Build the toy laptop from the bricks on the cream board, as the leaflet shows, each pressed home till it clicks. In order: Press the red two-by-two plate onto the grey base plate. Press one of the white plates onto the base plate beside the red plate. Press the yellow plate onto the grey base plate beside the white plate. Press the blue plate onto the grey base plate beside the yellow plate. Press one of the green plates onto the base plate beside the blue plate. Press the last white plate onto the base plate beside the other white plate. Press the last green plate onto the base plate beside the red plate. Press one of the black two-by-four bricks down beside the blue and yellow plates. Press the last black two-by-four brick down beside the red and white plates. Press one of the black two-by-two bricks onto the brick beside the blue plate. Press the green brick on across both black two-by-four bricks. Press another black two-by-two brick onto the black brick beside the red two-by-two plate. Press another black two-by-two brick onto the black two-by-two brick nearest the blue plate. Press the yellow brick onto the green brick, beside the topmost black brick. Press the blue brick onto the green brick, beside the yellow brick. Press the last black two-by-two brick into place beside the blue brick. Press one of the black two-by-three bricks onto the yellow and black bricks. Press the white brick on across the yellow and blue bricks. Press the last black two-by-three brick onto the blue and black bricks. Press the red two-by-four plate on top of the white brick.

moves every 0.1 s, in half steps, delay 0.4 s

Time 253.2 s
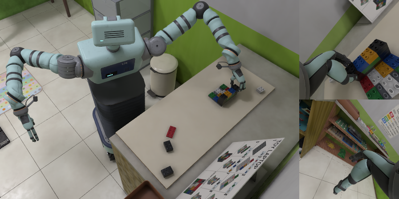C553 R358765402500600500541500409081t513490603i518589604m503590605e328721493 L617748460500600498436501577026t512480604i519442605m505442605e570684541

hold
hold
hold
hold
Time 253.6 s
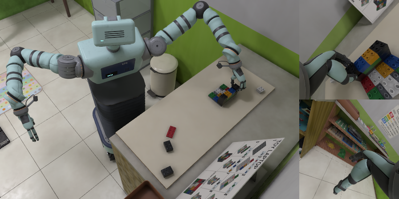C553 R358765402500600500541500409081t513490603i518589604m503590605e328721493 L617746460500600499436501577026t512480604i519442605m505442605e570683542

L499500502
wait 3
L498498504498502499500
L500498504
L499500502498502499500
hold
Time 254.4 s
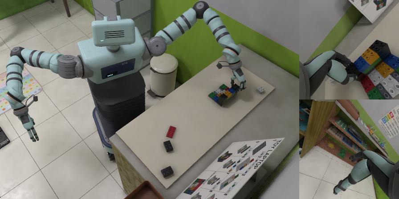C553 R358765402500600500541500409081t513490603i518589604m503590605e328721493 L617747460500600499436501577026t512480604i519442605m505442605e570683542

L498502499
hold
L499502502
hold
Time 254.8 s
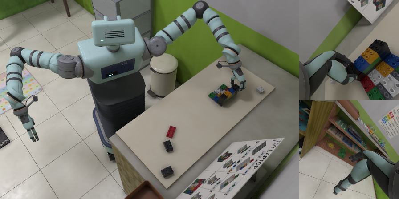C553 R358765402500600500541500409081t513490603i518589604m503590605e328721493 L617747460501600497438502578026t512480604i519442605m505442605e569683542

L499502502
hold
hold
L499508502
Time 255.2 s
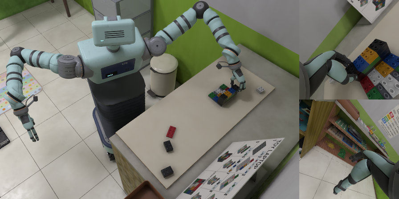C553 R358765402500600500541500409081t513490603i518589604m503590605e328721493 L617748460501600497438502578026t513480604i519442605m505442605e570683542

L499514502
L499518502
L501520503
L501524503
L501528503
